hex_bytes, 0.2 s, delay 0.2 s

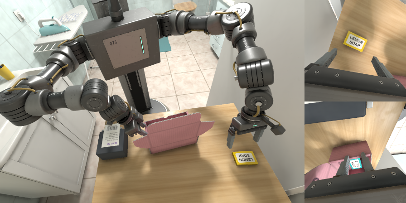R -105 564 316, 38 92 8, -21 0 98, 36. L 297 575 242, -1 95 -31, -98 -7 -21, 106. Base. Camera 645, -9 76 64, 99 12 0

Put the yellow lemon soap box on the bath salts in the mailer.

800800800800800800AD18297F681D800802840099800800800
